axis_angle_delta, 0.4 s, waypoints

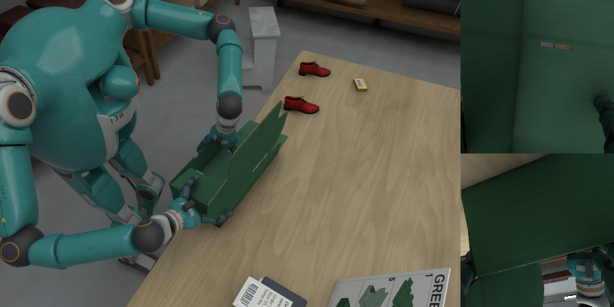R 479 -144 883, 27 87 -42, -89 39 22, 123, tips 0 -69 146, 12 73 146, -12 70 147. L 431 46 830, -17 1 -99, 97 -16 -16, 126, tips 0 73 146, 12 -73 147, -12 -73 147. Base. Camera 721 -621 1674, -23 62 -75, 94 34 -1

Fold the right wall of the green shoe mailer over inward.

right position: -0.6 -1.3 -0.5; rotation: -0.11 -0.08 -0.99 16.1; gripper: 10.9; thumb: 0.0 0.3 0.1; index: 0.0 -0.6 0.3; middle: 0.0 0.0 0.1
left position: 0.0 0.3 -0.9; rotation: 0.42 0.88 0.23 2.0; gripper: 12.6; thumb: 0.0 0.4 -0.1; index: 0.0 -0.1 0.0; middle: 0.0 0.1 0.1
base: 0.0 0.0 0.0
